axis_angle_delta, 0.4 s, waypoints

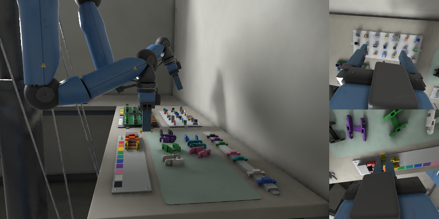R 341 -87 71, 1 1 -100, 11 -99 -1, 12. L 492 391 182, 39 16 -91, 3 -99 -16, 94. Base. Camera 368 -916 278, 4 98 -17, 100 -4 2

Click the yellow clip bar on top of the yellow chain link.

right position: -4.4 -2.8 -1.3; rotation: -0.58 0.81 0.05 0.4; gripper: 0.0
left position: 0.0 0.0 0.0
base: 0.0 0.0 0.0
